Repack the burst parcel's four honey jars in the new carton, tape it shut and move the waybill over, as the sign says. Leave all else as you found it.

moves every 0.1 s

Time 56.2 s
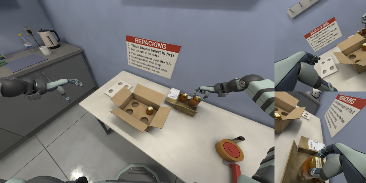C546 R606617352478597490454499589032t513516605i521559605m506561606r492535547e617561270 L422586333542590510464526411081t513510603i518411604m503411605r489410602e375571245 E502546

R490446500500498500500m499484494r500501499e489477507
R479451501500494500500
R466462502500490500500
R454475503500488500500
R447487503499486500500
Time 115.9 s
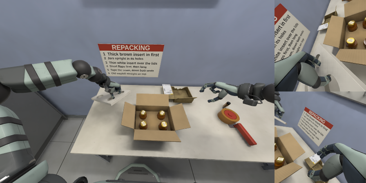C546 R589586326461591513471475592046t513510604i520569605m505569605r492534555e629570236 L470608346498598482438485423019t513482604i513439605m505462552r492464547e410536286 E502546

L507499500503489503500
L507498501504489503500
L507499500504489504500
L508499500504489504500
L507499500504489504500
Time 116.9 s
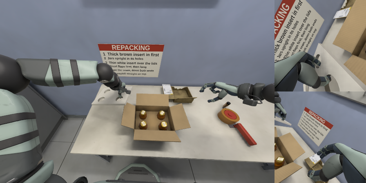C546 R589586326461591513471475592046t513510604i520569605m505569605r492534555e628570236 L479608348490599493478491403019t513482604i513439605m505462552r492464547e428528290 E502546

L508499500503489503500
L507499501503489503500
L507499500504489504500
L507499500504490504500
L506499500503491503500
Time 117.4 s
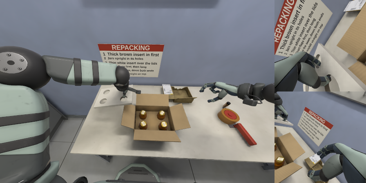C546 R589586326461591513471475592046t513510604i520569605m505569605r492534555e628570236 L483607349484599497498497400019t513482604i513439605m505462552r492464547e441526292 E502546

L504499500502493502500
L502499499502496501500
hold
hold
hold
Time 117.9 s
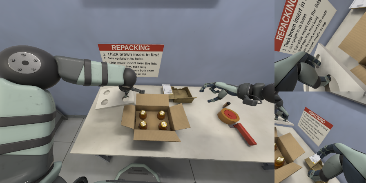C546 R589586326461591513471475592046t513510604i520569605m505569605r492534555e628570236 L484607349483598498505499400019t513482604i513439605m505462552r492464547e446526292 E502546

hold
hold
B498497498
B492488492
B483476484
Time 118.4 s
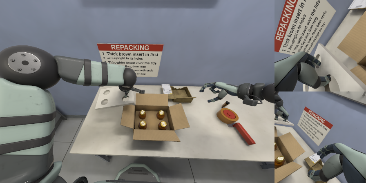C546 R589586326461591513471475592046t513510604i520569605m505569605r492534555e630570235 L485608348483599498505499400019t513482604i513439605m505462552r492464547e448526291 E502546

B475465477
B469457472
B466453469
B466453468
B468456470
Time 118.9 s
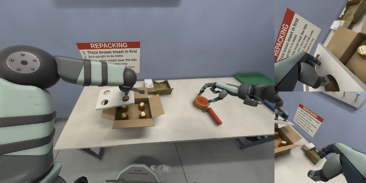C546 R589586326461591513472474592046t513510604i520569605m505569605r492534555e627571236 L484607349482598499505499400019t513482604i513439605m505462552r492464547e445526292 E502546

B474463476
B481473483
B490486490
L495501502
hold
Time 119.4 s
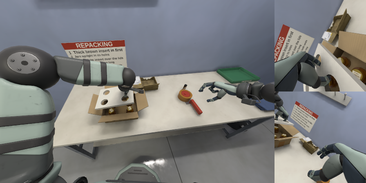C546 R587586327461591513471474592046t513510604i520569605m505569605r492534555e626570238 L483607350482598499505500400019t513482604i513439605m505462552r492464547e443527294 E502546

hold
hold
hold
hold
hold
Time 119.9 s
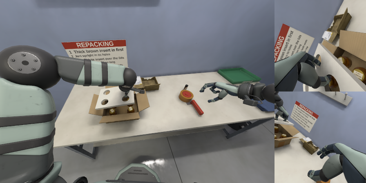C546 R589586326461591513472474592046t513510604i520569605m505569605r492534555e628570236 L484607349482598499505499400019t513482604i513439605m505462552r492464547e446526292 E502546

hold
hold
hold
L504506501500498502500
L508513503500497503500
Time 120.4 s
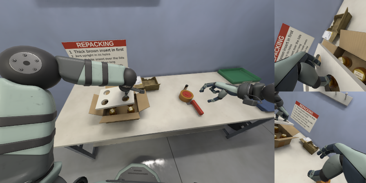C546 R589586326461591513471475592046t513510604i520569605m505569605r492534555e629570236 L485608349482598498506499400019t513482604i513439605m505462552r492464547e448527293 E502546

L509519505501496503500
L507522505501496503500
L505523503500497502500
L502521501500498501500
L500518500
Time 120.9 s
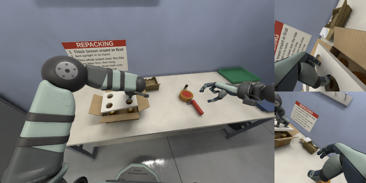C546 R589586326461591513471475592046t513510604i520569605m505569605r492534555e628570236 L488620351478597497512500401019t513482604i513439605m505462552r492464547e457534297 E502546

L499515499
L499509499
hold
hold
hold
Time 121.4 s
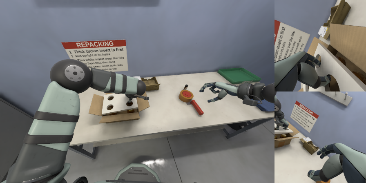C546 R589586326461591513471475592046t513510604i520569605m505569605r492534555e628570236 L489624352478597497512500401019t513482604i513439605m505462552r492464547e459537298 E502546

hold
hold
L499498499
hold
hold
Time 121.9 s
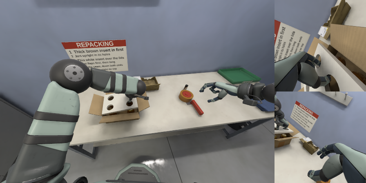C546 R589586326461591513471475592046t513510604i520569605m505569605r492534555e628570236 L489624352478597497512500401019t513482604i513439605m505462552r492464547e458536298 E502546

hold
L499504499500501501500
L500508499
L501510500500501501500
L501508500
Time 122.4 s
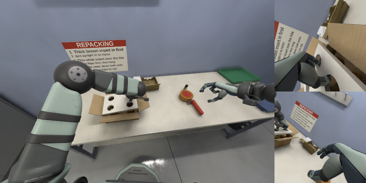C546 R589586326461591513471475592046t513510604i520569605m505569605r492534555e628570236 L489627352476597497511500401019t513482604i513439605m505462552r492464547e460538299 E502546

L500505499
hold
hold
L499499499
hold
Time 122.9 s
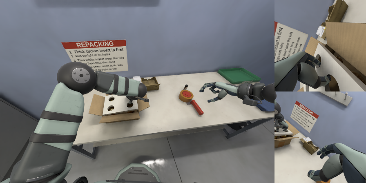C546 R589586326461591513471475592046t513510604i520569605m505569605r492534555e628570236 L489628352476597497511500401019t513482604i513439605m505462552r492464547e460539300 E502546

L499502499
L499504499
L499505499
L499505499
L499505499
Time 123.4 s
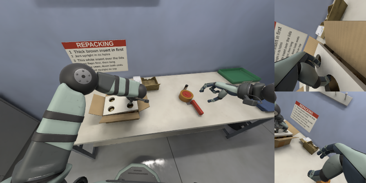C546 R589586326461591513471475592046t513510604i520569605m505569605r492534555e628570236 L489630352476597497511500401019t513482604i513439605m505462552r492464547e461540300 E502546

L499505499
L499505499
L499505499
L499505499
L499505499
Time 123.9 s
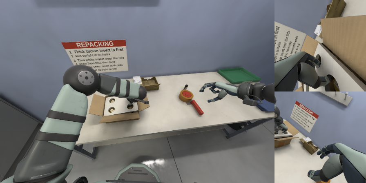C546 R589586326461591513471475592046t513510604i520569605m505569605r492534555e628570236 L489634352476597497511500401019t513482604i513439605m505462552r492464547e462542301 E502546

L499505499501500501500
L498505499
L498505499500500500500
L499505499
L499505499
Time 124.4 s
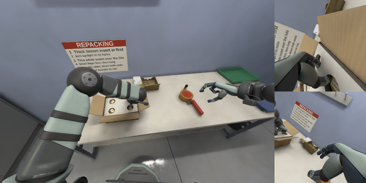C546 R589586326461591513471475592046t513510604i520569605m505569605r492534555e628570236 L489636352476597498511500401019t513482604i513439605m505462552r492464547e462544302 E502546

L499505499
L499499499t500488498i501512498
Li501513497
hold
hold
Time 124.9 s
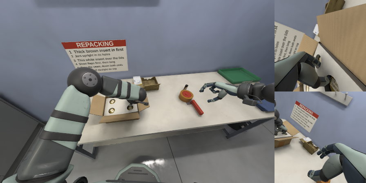C546 R589586326461591513471475592046t513510604i520569605m505569605r492534555e628570236 L489637352476597498511500401019t512483604i512440605m505462552r492464547e462544302 E502546

Lt501487497i502512497
hold
Lt500491499i501508499
Lt500498500i500502500
Lt500501500i499500500
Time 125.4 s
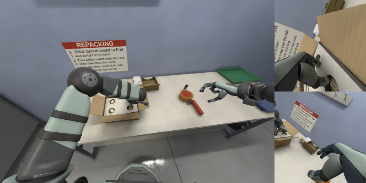C546 R589586326461591513471475592046t513510604i520569605m505569605r492534555e628570236 L489637352476597498511500401020t512483604i513439606m505462552r492464547e462544302 E502546

Lt500501500i500499500
Lt500501500
Lt500501500i500499500
Lt500504500i500497500
Lt500508500i500492500m500501504r500501503
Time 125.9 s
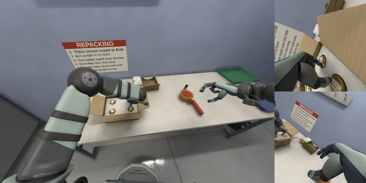C546 R589586326461591513471475592046t513510604i520569605m505569605r492534555e628570236 L489637352476597498511500401025t512487605i512436606m505462552r492464547e462544302 E502546

Lt500508500i500491500m500502506r500502505
Lt500505500m500501507r500502506
Lm500500505r500501505
Lm500500504
Lr500500502
Lm500500502
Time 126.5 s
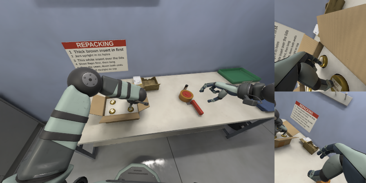C546 R589586326461591513471475592046t513510604i520569605m505569605r492534555e628570236 L489637352476597498511500401035t512493605i512428606m505464562r492466555e462544302 E502546

Lr500500501
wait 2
L499491498
L499481498
L499471499
L499465499
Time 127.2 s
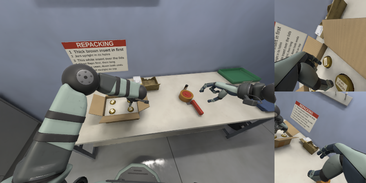C546 R589586326461591513471475592046t513510604i520569605m505569605r492534555e628570236 L489630352476597498511500401035t512493605i512428606m505464562r492466555e461540300 E502546

L499463498
L499465498
L499472499
L499480500
L499490500
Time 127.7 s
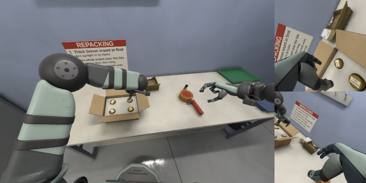C546 R589586326461591513471474592046t513510604i520569605m505569605r492534555e628570236 L489615352476597498510500401035t512493605i512428606m505464562r492466555e459531295 E502546

L499497499
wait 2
Li501499500m500500501
Lt500504500i502495500m499499509r500501504
Lt500510500i503489500m499490527r499500521
L499499499t500515499i504486499m498465539r498478542
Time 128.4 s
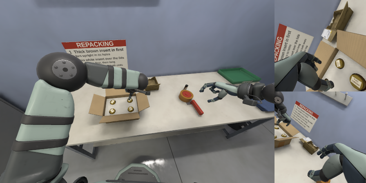C546 R589586326461591513471475592046t513510604i520569605m505569605r492534555e628570236 L489613352476597498511500401038t512495605i513425606m505464568r492467558e459530294 E502546

Lt501514498i504490499m499454533r498448542
Li502493499m499461516r499449526
Lm500475503r499463506
Lr500484498
Lm500494500
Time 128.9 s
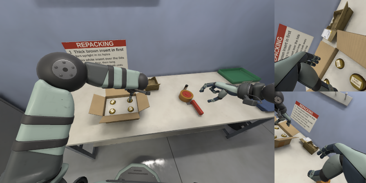C546 R589586326461591513471475592046t513510604i520569605m505569605r492534555e628570236 L489613352476597498511500401081t513510603i517412605m503413606r489413603e459530294 E502546

hold
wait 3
Ri500501500
Rt500496501i499505501m500503501r500499504
Rt500489501i498513501m500509501r499500519
Rt500483500i498515500m499516501r498520541
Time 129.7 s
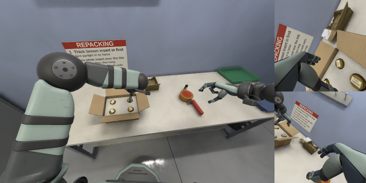C546 R589586326461591513471475592061t513503605i519578607m505574606r491532567e628570236 L489613352476597498511500401081t513511603i517413605m503411606r490410602e459530294 E502546

Rt500484498i498512498m499517499r498543543
Ri499508498m499512499r499554527
Rr499540507
Rr500517499
Rr500508499
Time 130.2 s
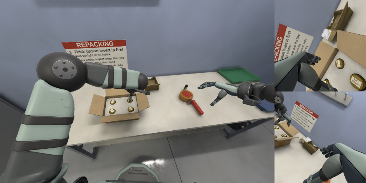C546 R589586326461591513471475592081t512490603i518589604m504589605r490586603e628570236 L489613352476597498511500401081t513511603i517413605m503411606r490410602e459530294 E502546

hold
hold
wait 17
R493502501502497501500t500508501i500497501m500497500r500497500 L493499499502504498500
R486506503503492501500t500510501i500495501m500495500r500495500 L487499499503508496500
R478509504505488502500 L481498498503512495500
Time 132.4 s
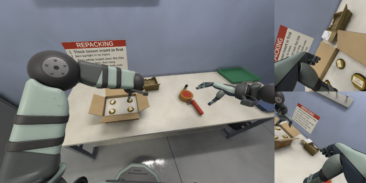C546 R587587327460591513469473591081t513493604i518587605m504588605r490589603e628571237 L488613352477597500507502400081t513511603i517413605m503411606r490410602e453529294 E502546

R473511506507485502500t500506500i500495500m500495500r500496500 L477498498503515494500
R471514507507484503500t500506500i500495500m500495500r500496500 L475497498504516493500e443501495
R471514508507484503500t500507500i500495500m500495500r500496500 L475498498504517493500e440506492
R471514508508483503500t500507500i500495500m500495500r500496500 L475498498504517493500
R471514508508483503500t500508500i500495500m500495500r500496500 L476498498504517493500
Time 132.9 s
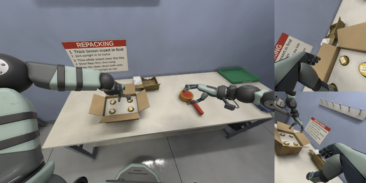C546 R572594331452587511444460572060t513506604i518578605m504579605r490581602e628570242 L476612352492599513477510403081t513511603i517413605m503411606r490410602e425529290 E502546

R471514508507484504500t500507500i500495500m500495500r500496500 L476498497504517492500
R471514508507484504500t500506500i500495500m500495500r500496500 L475498497504516492500
R471513508508483503500i500495500m500495500r500496500 L475498498504516493500
R471513507508483503500t500503500i500495500m500495500r500496500 L475498499504517493500
R471514508507484503500t500503500i500495500m500495500r500496500 L475498499504517493500
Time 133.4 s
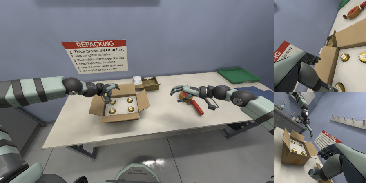C546 R557602336444582506428447546045t513513604i518570605m504572605r490575602e625569256 L464611352510597520451522416081t513511603i517413605m503411606r490410602e397541278 E502546

R471514508507484503500i500495500m500495500r500496500 L475498499504517493500
R472513508507484503500t500503500i500495500m500495500r500496500 L476498499504517493500
R472514508507483503500t500503500i500495500m499495500r500495500 L476498499505517492500
R472514508508483503500i500495500m499495500r500495500 L476498498505517493500
R471514508508484503500t500503500i500495500m500495500r500495500 L476498499504516493500
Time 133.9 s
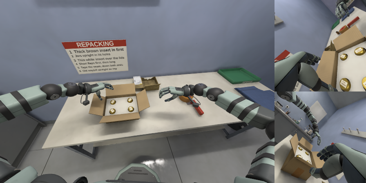C546 R543609340439579499422440518035t513517604i518564605m503565605r490569602e615571274 L452609352528593522434535434081t513511603i517413605m503411606r490410602e385554268 E502546

R473513507507485503500t500503500i500495500m500495500r500495500 L476498499504516493500
R477511506506486503500t500503500i500495500m500495500r500495500 L476497499504517493500
R482508504504489502500t500503500i500495500m500495500r500495500 L476497499504517493500
R488505503503493501500t500503500i500495500m500495500r500494500 L477497499504516492500
R494502500t500503500i500494500m500495500r500494500 L478497499504516492500
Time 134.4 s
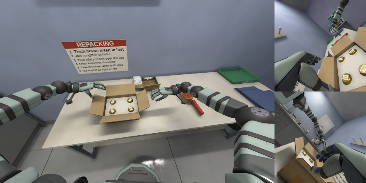C546 R530615344436577492424436491022t513521604i518555605m503556605r490561602e604575287 L439608352547586518422550462081t513511603i517413605m503411606r490410602e384560268 E502546

R499500499t500504500i500494500m500495500r500494500 L478497499504517493500
Rt500504500i500494500m500495500r500494500 L479497499504516494500
Rt500504500i500494500m500495500r500494500 L481498498504514494500
Rt500504500i500494500m500495500r500494500 L486498498503511495500
Rt500504500i500494500m500495500r500494500 L491499498502507497500
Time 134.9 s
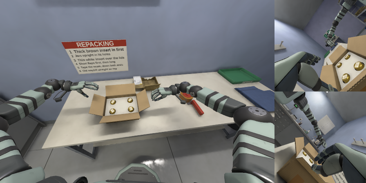C546 R530615344436577492424436491009t513527604i518547606m503549605r490552603e604575287 L428607352560579509422561487081t513511603i517413605m503411606r490410602e387569276 E502546

Rt500504500i500495500m500495500r500494500 L496498498
Rt500504500m500494500r500494500 L500498498500501500500
Rt500505500r500494499
Rt500505500
Rt500505500 L501500499
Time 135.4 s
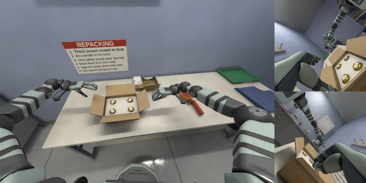C546 R530615344436577492424436491000t513532605i518542606m503542606r490543602e604575287 L427607352561579508422562490081t513511603i517413605m503411606r490410602e387571277 E502546

Rt500503499i500498499m500499499
Rt501511495i499492497m500497498
Rt502521490i499487494m501494496
Rt501512496i499492497m500497499
Rt501502500i501497499m500500501
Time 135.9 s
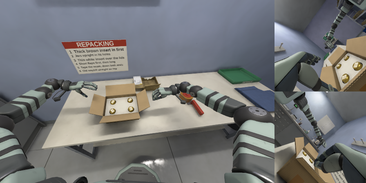C546 R530615344436577492424436491000t511536603i515543605m504540604r490542602e604575287 L427607352561579508422562490081t513511603i517413605m503411606r490410602e388571277 E502546

Rt501501499i503497499
Rt501501499i501497499
Rm500500499
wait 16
Rt501503500i499497499
hold
hold
Rt501503499
Ri500496499
Ri500497499
hold
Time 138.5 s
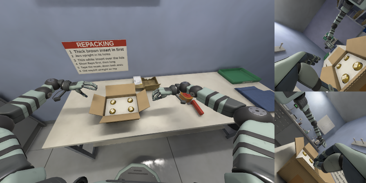C546 R530615344436577492424436491000t512535604i517542606m503541605r490542602e604575287 L427607352561579508422562490081t513511603i517413605m503411606r490410602e388571277 E502546

hold
Ri500498499
hold
hold
Rt501503499
hold
hold
Rt500503498
hold
Ri501500500
Rt501503499
hold
Ri500501500
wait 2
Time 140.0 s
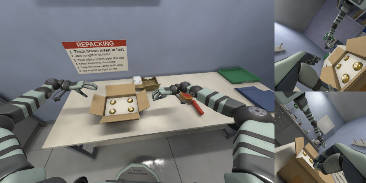C546 R530615344436577492424436491000t512533604i518540605m503541604r490542602e604575287 L427607352561579508422562490081t513511603i517413605m503411606r490410602e388571277 E502546

R500507499 L499509501
R498516499 L498520504500501500500
R496523500500501500500 L502526506
R493525499 L509524506500501500500
R486517497 L519509505500501503500
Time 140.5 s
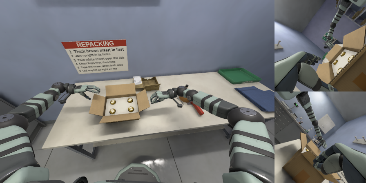C546 R527625344436577492424436492000t512533604i518540605m503541604r490542602e602579288 L429618355561579506422562491081t513511603i517413605m503411606r490410602e391577281 E502546

R480505496501500499500 L527492503500500505500
R479492495501500497500 L531483501500500507500
R478486494501500496500e494493505 L532484501499500508500
R476484495500500496500e493491505 L533489502499500509500t500499501
R475487495500500495500e491489507 L533495503499500510500
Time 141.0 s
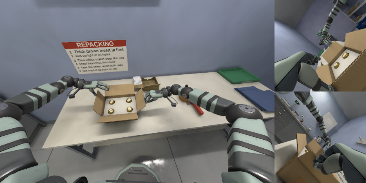C546 R516620343440580494421440491000t512533604i518540605m504538603r490542602e599577291 L445612357549587505414550490081t512513602i517413605m503411606r490410602e394565285 E502546

R472491496500500494500 L531500503499500511500
R471495495500500494500 L528504503499500511500t500496501
R470501495500500494500 L526507503499500511500
R470507495500500493500 L525510502498500511500t500495501
R472512495500500493500 L523513502499500511500
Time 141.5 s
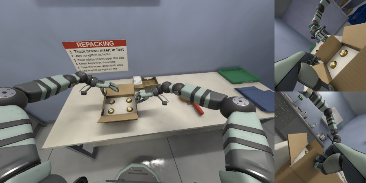C546 R503618341448585495415448491000t512533604i518540605m503540604r490542602e592571295 L458615358532595503406532489081t513512602i517413605m503411606r490410602e403553290 E502546

R475510495500500494500 L522515501499500512500e521492513
R478513494500500494500 L521517500499500512500t500497501
R481516495501500494500 L519520500499500511500t499497501
R485521497501500494500 L516524501499500511500t500496501
R489523498501500494500 L513526501499500511500t500494501
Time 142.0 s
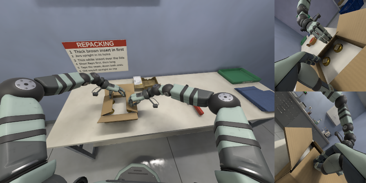C546 R492626340457590495410457490000t512533604i518540605m503541604r490542602e583570300 L467626359511599501401511489081t513512603i517413605m503411606r490410602e415550297 E502546

R493521498501500495500 L510524500499500509500t500493501
R496517498500500496500t501507498i500498499m500498500 L509520499499500507500m500496499
R498512498t502516493i499492496m501496498 L507511499t502498500i501495498m500493498r500496499
R500507499t503525487i499487493m501493496 Lt503500500i501493498m500492498
Rt503523487i498488493 Li501492497m500492498r500496499
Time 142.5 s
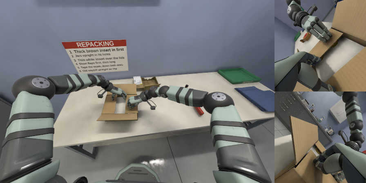C546 R490632339463593496408463490000t511538602i517540605m504540604r490542602e579571301 L469634360500600500401500488078t511505603i517415606m503414606r490412603e422551300 E502546

Rt503517491i499491495m500494497 Lt503500500i501492497m500491498r500496499
Rt504520489i501488494m500494497 Lt503500500i501492497m500491498r500496499
Rt505520489i501486493 Lt503500500i501491496
L503499499m500491499r499497499
Lt503501501i501492497m500492499
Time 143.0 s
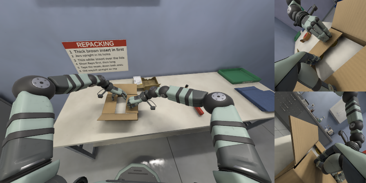C546 R490632339463593496408463490000t510539601i516541604m502540604r490542602e579571301 L469634360500600500401500488080t513505603i518413605m504411605r490409602e422551300 E502546

R502499499t506520489 Li501492497
R502490496t506520490 Li501492496m500492498r500500499
R502477491m502494497 Lt502500500r500502500
R502463484501499499500t506520490i500486493e514481493 Lt501501499
R502458476503499497500t506520490 Lm499496499
